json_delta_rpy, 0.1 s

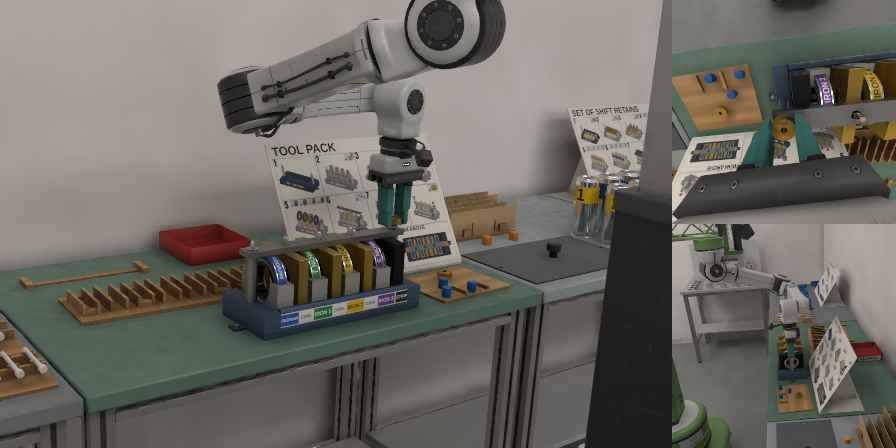R 680 -206 158, 0 0 -100, -7 100 0, 30. Base. Camera -594 866 584, 78 -57 -26, -58 -81 5

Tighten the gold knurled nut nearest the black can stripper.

{"arm": {"position": {"x": -0.6, "y": 0.4, "z": 0.0}, "rotation": {"roll": 0.0, "pitch": 0.0, "yaw": -11.2}, "grip": 0.21}}
